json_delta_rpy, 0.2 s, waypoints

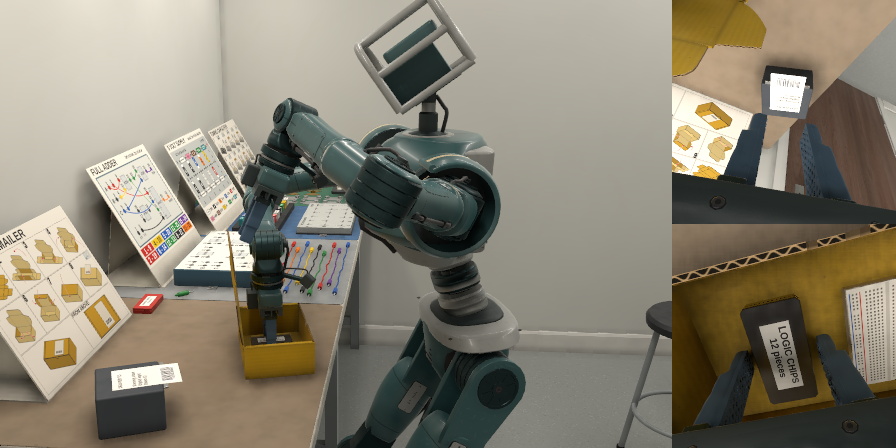R 350 -36 17, -1 0 -100, -3 100 0, 54. L 399 195 317, 42 2 -91, -2 100 1, 30. Base. Camera 441 1437 656, -15 -96 -25, -99 16 0

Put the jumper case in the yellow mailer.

{"right": {"position": {"x": 0.9, "y": -0.3, "z": 47.0}, "rotation": {"roll": 0.1, "pitch": -0.1, "yaw": 0.1}}, "left": {"position": {"x": -0.4, "y": -0.3, "z": -0.5}, "rotation": {"roll": -0.1, "pitch": -0.4, "yaw": 0.0}}, "base": {"forward": -0.2, "left": 0.0, "turn_left": 0.0}}
